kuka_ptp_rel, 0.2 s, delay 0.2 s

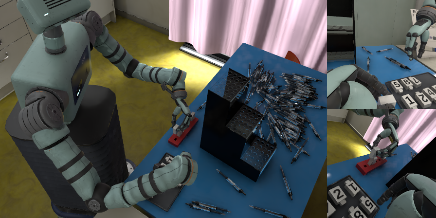R joints 39 32 -3 93 118 -127 5, 485 -212 108, -16 4 -99, 28 96 0, 15, tips 13 20 104, 13 59 105, 6 36 62. L joints 31 15 -21 103 82 -80 50, 453 -26 98, -35 -67 -65, -89 46 0, 9, tips 13 -28 104, 18 -49 105, 3 -50 105. Torso joints 242. Base. Camera 506 -769 1081, -9 64 -76, 99 13 -1

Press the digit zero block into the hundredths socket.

R: PTP_REL {A1 -0.42, A2 -0.82, A3 0.02, A4 -2.61, A5 -1.13, A6 0.33, A7 -2.21}
R: GRIP(15.3)
L: GRIP(0.0)
